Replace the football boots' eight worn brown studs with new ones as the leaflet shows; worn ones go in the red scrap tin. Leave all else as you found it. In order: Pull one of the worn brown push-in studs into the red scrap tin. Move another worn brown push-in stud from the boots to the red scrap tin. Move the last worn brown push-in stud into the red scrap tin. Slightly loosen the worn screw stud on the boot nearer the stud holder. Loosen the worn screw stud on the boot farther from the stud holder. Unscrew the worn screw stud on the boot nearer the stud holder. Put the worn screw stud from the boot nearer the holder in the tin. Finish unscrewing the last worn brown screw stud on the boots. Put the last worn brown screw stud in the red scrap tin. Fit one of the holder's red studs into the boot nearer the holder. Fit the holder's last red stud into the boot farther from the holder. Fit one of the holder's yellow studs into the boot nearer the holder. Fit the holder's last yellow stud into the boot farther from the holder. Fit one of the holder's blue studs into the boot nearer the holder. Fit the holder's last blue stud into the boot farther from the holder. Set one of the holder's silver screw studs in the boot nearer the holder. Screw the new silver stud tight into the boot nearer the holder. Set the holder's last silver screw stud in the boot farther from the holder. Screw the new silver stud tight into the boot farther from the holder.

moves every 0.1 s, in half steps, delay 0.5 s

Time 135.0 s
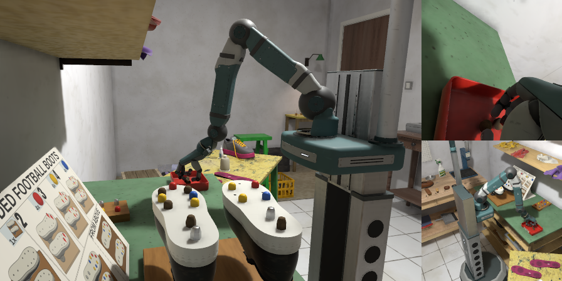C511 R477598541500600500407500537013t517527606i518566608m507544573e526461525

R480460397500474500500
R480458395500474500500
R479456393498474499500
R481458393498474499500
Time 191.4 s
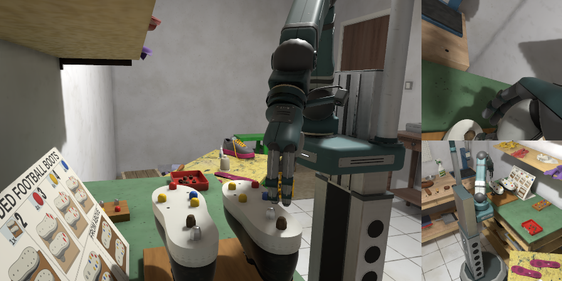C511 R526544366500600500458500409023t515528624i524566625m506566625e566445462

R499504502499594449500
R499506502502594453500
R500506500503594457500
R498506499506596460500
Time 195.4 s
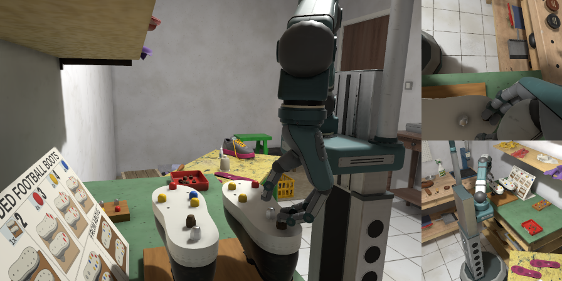C511 R524550367446580527571560464022t515528624i524563625m506566626e560466439

R500516500502390501500
R500506500502428501500i500521502m501506502
R500494500m501505502
Ri500520502
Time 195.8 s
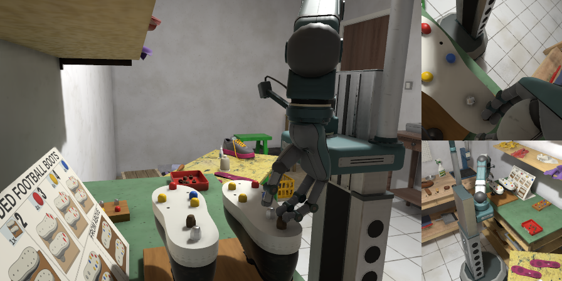C511 R524550365444580476574561530023t515528624i524563625m507567626e563461442

R503500503m501501500
Ri500514501m501498499
R501504503500498500500i500512500m500496498
R500504500500498500500i500496499m499495498
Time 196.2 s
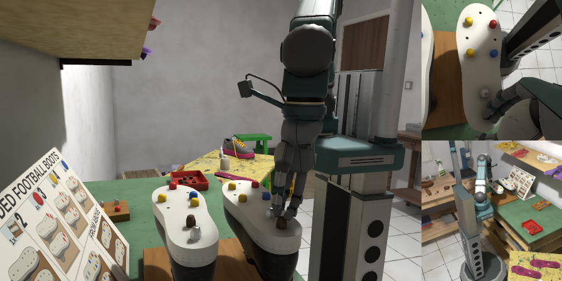C511 R525549363468580449542561567026t515527624i524567626m506570627e563458446

Ri500485498m499496499
Ri500485498
R500500500500508500500i499490499
R499498497500546500500i499492499m500499500
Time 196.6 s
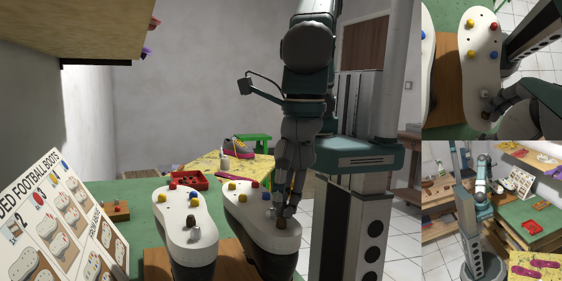C511 R526548364468580449542560568035t515527624i524582628m508571627e563457446

R499500497500588500500
R501500498500610500500i500499500
R500502500500616500500
R500500500500618500500
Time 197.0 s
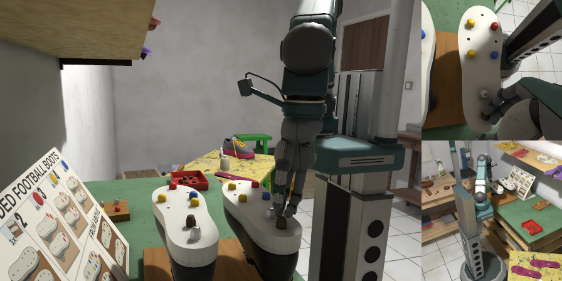C511 R526548364469580449542560568027t515527624i525571626m507567625e563457446

R500500500500620500500
R499500502500620500500
R497500501500622500500
R497500501500624500500
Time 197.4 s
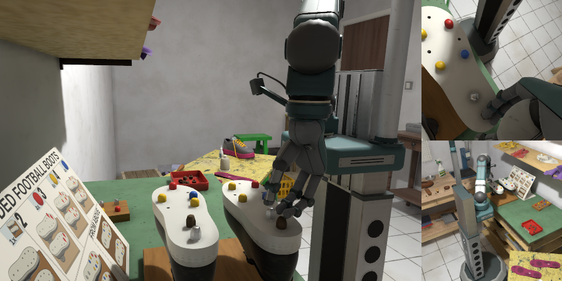C511 R524548364445580477573560532023t515527624i524565625m507566625e563460444

R499502502500624500500
R500500500499624502500
R499500502499624502500
R499500502499622502500
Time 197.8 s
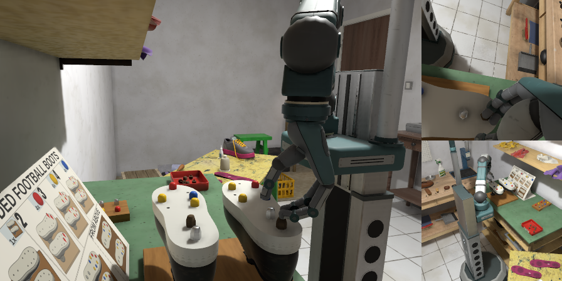C511 R524548366446580527572560465023t515528624i524565625m507566625e561465440

R499500502500622500500
R502500501500624500500
R502500501499622502500
R500498500499622502500
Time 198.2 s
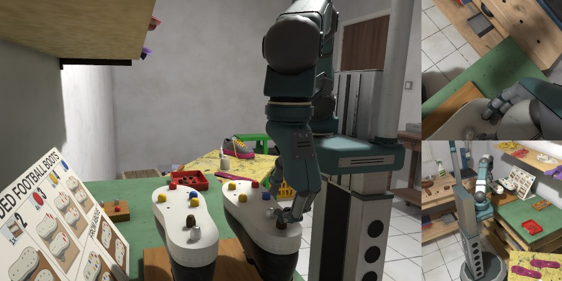C511 R526548368487580559518561423023t515528624i524565625m507566625e558468438

R499500502500622500500
R500500500500620500500
R502500501500618500500
R502498501500618500500
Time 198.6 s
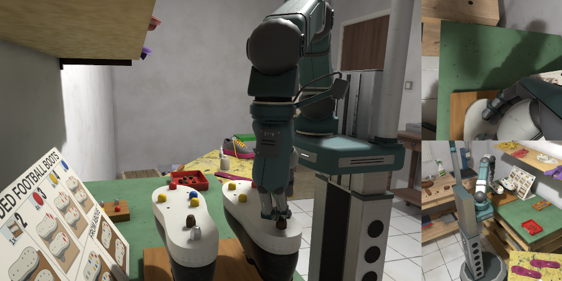C511 R528548368537579548452561437023t515528624i524565625m507566625e556467440

R500498500500616500500
R500500500500614500500
R500500500500614500500
R500500500500614500500
